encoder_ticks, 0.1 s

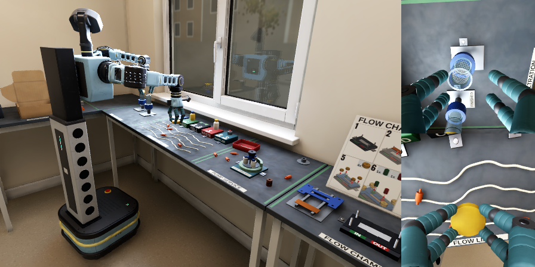R joints 81 113 -90 128 -93 81 -56, 290 -453 97, 0 -1 -100, -32 -95 1, 28, tips 19 -22 130, 19 22 130, -19 22 131, -19 -22 131. L joints 106 19 -103 91 -75 82 -124, 465 21 170, 1 -1 -100, -97 23 -1, 53, tips 19 35 131, 19 -35 131, -19 -35 131, -19 34 131. Torso joints 665. Base. Camera -649 -1373 505, 74 58 -35, 63 -78 3
2965,3333,1029,3503,992,2973,1408,28,19,-22,130,19,22,130,-19,22,131,-19,-22,131,3257,2263,881,3084,1195,2982,641,53,19,35,131,19,-35,131,-19,-35,131,-19,34,131,665,0,0,2048

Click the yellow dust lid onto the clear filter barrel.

2993,3221,1049,3556,999,3021,1572,12,18,-1,123,22,-11,114,-16,-12,114,-16,12,114,3304,2359,891,3264,1213,2987,721,54,19,35,131,19,-35,131,-19,-35,131,-19,34,131,666,0,0,2048
